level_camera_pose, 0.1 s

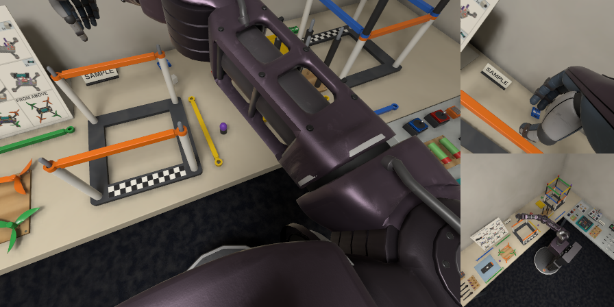R -312 288 463, 0 100 0, -34 0 94, 27, tips 13 19 104, 18 59 105, 4 59 105, -11 60 103, -23 61 91. Base. Head -23 60. Camera 1327, 0 87 49, 100 0 0
R422572366500600500466500594027t500500500i500500500m500500500r500500500l500500500 B500500500 E500500

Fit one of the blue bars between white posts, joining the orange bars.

B507533509
